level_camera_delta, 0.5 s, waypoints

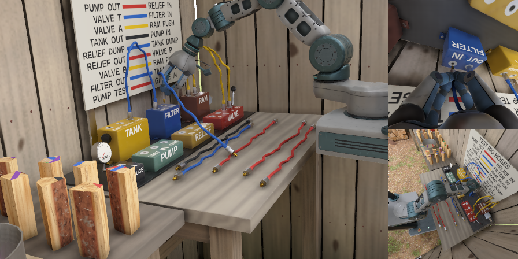R -119 273 1636, -56 82 6, -67 -41 -62, 4, tips 0 -7 159, 9 0 160, 0 16 157, -17 0 157. Base. Camera 445, -2 26 97, 100 7 0

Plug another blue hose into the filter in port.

R493514501497500498496t500526483i463500472m500469480r530500480 B500500500
